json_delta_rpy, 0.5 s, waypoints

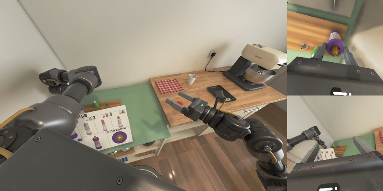R 443 -14 1288, 42 90 -7, 84 -42 -34, 110. L 348 644 1008, 0 0 -100, -54 84 0, 55. Camera 124 25 1615, 63 23 -74, 34 -94 0

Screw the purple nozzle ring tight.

{"right": {"position": {"x": 0.5, "y": 1.0, "z": -0.1}, "rotation": {"roll": 0.0, "pitch": 0.0, "yaw": -0.1}}, "left": {"position": {"x": 0.2, "y": -0.1, "z": -1.1}, "rotation": {"roll": -0.1, "pitch": 0.0, "yaw": 54.9}, "grip": 0.64}}
